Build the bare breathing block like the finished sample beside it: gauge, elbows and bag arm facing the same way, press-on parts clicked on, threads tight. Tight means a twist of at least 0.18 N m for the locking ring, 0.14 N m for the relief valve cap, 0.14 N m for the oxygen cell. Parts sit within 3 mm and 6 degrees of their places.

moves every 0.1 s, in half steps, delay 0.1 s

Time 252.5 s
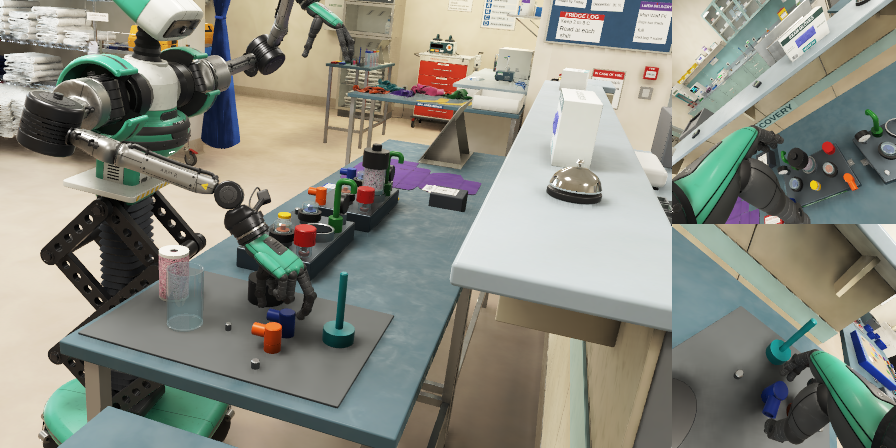C519 R487630507500600500594500466061t515509624i523585626m507584625r490540566l479539559e383555521 L497528688501600500402501521096t515512623i521394624m504394625r487393622l472396602e449537753

R500518500
Rt500505500i500496500m500495500
Rt500504500i500495500m500495500
Rt500504500i500495500m500495500
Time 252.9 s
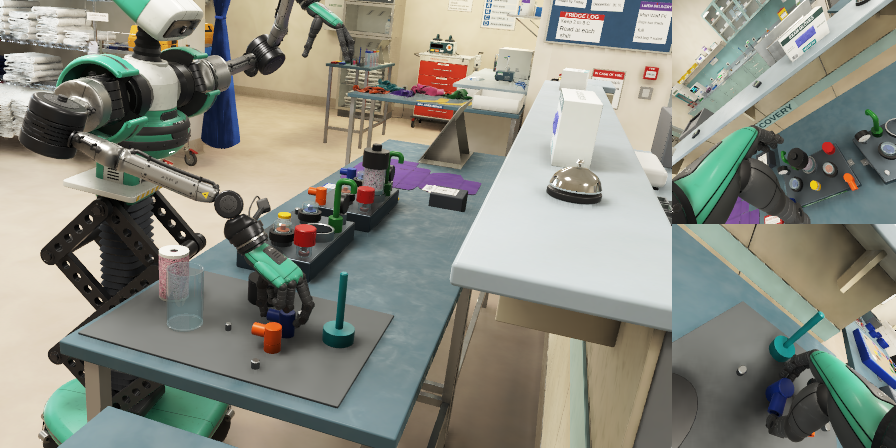C519 R487632507500600500594500466050t515514624i523580626m507579625r490540566l479539559e384556521 L497528688501600500402501521096t515512623i521394624m504394625r487393622l472396602e449537753

Rt500504500i500495500m500495500
Rt500504500i500495500m499500500
Rt500499500i500495500m500501500
R499496501t500501500i500499500m500499500
R499484501t501512499i500494499m500493499r500500499l500501499
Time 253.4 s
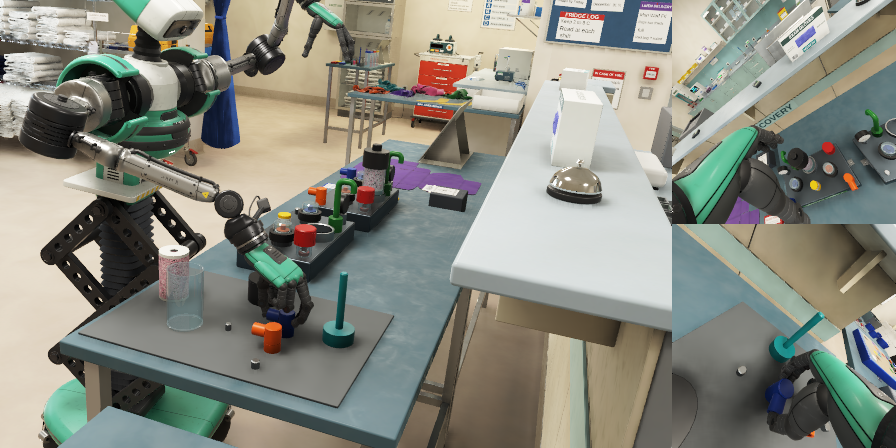C519 R487632507500600499594500466046t515516624i524575626m506577625r490540566l479539559e384556521 L497528688501600500402501521096t515512623i521394624m504394625r487393622l472396602e449537753

R500466500t502525495i499489498m500487497r500500497l501501498
R499452501t502532491i499484496m499484495l501500497
R498442509t502528492i498484496r500500497l501500497
R500428527t502529491i498481495m500482494r500500497
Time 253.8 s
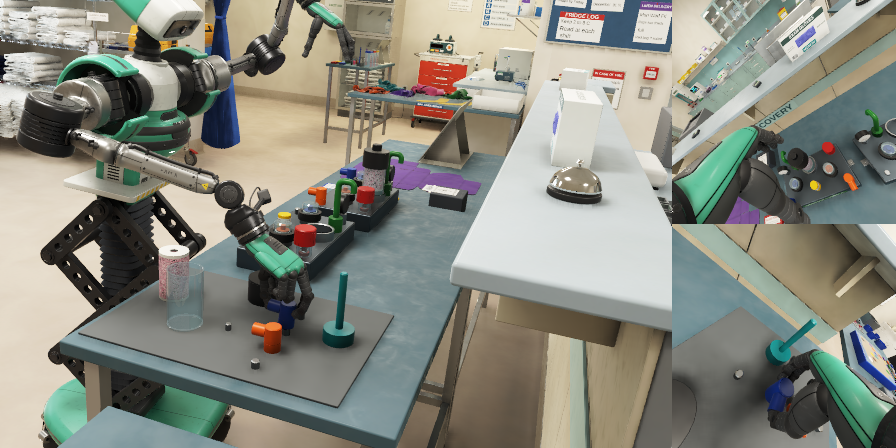C519 R487624507500600499594500466039t515521624i524575625m506576625r490540563l479539557e381555521 L497528688501600500402501521096t515512623i521394624m504394625r487393622l472396602e449537753

R499416545t502528492l500500498
R498420567r500500497l500500498
R498432582l500500498
R497448595i497482496r500500497l500501498
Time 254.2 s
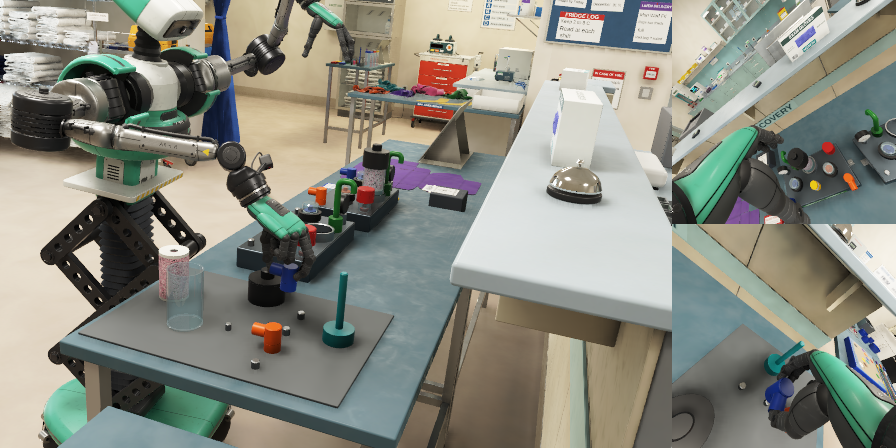C519 R487609518500600500594499466038t515521624i525574625m507575625r491540560l479539554e379553521 L496528688501600500402501521096t515512623i521394624m504394625r487393622l472396602e449537753

R497458601e513482501 Le500502500
R497468606
R497474606r499501499l500501499
R496482608
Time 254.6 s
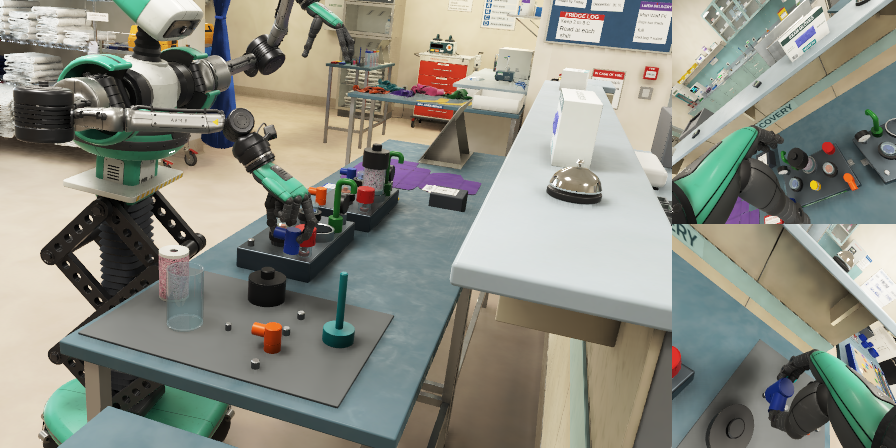C519 R486600539501600499594499466038t515521624i524574625m507575625r491540558l479540553e382550521 L496528688501600500402501521096t515512623i521394624m504394625r487393622l472396602e449537753

R497486609
R497490609t503529491r500501499l500501499e551472512
R497492609e559470516
R497494609e563470520
